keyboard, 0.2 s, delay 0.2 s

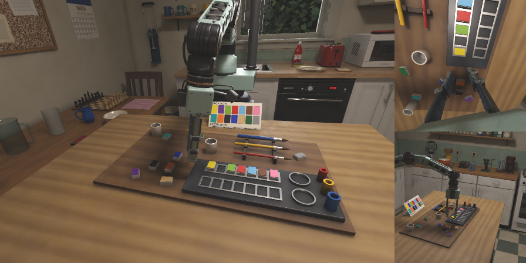R -27 297 480, -15 99 -1, 8 1 -100, 42. Base. Camera 383, -2 45 89, 100 4 0

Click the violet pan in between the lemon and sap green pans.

> a49 f5 s1 k1 q3 j5
